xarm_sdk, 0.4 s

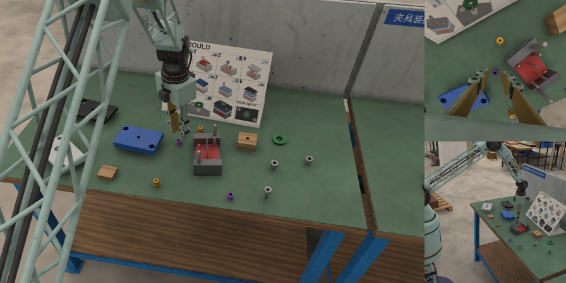R 891 -23 76, 0 0 -100, -62 -79 0, 40. Base. Camera 10 -265 943, 69 9 -71, 15 -99 2
arm.set_servo_cartesian([890.5, -22.6, 75.6, 179.7, 0.1, -38.1])
arm.set_gripper_position(194)
base.move(0.0, 0.0, 0.0)

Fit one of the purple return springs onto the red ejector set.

arm.set_servo_cartesian([890.6, -22.4, 69.5, 180.2, 0.2, -39.1])
base.move(0.0, -0.1, 0.0)
